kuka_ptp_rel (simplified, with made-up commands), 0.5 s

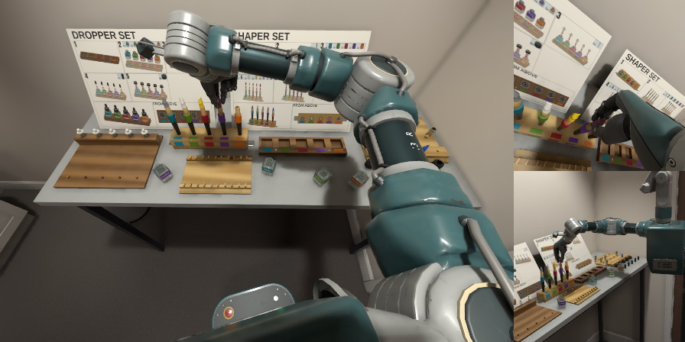R joints 87 25 -79 97 50 -103 92, 601 -34 176, 2 1 -100, 89 -46 1, 4, tips 15 37 125, 24 56 126, 6 56 125, -10 41 58, -22 42 52. Torso joints 646. Base. Camera 123 -20 534, 53 -14 -83, -25 -97 0

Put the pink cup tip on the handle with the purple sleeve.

PTP_REL {A1 -0.35, A2 -0.01, A3 -0.17, A4 -0.11, A5 -0.33, A6 0.32, A7 0.05}
GRIP(0.0)
SET_thumb({thumb_x -0.8, thumb_y -4.1, thumb_z 1.2})
SET_index({index_x 0.4, index_y 1.8, index_z 0.4})
SET_middle({middle_x -0.7, middle_y 1.5, middle_z 0.5})
